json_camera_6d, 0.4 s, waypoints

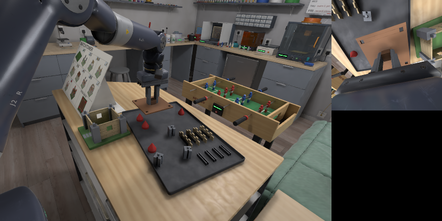R -54 -40 693, -6 87 50, -84 23 -50, 23. Base. Camera 429, 6 -87 -50
{"arm": {"position": [-0.054, -0.040, 0.693], "rotation": [0.546, 0.444, -0.711, -0.836, 0.229, -0.499], "gripper": 0.023}, "base": [0.000, 0.000, 0.000]}

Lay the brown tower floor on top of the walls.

{"arm": {"position": [-0.191, -0.037, 0.632], "rotation": [0.610, 0.420, -0.672, -0.790, 0.254, -0.558], "gripper": 0.014}, "base": [0.000, 0.000, 0.000]}
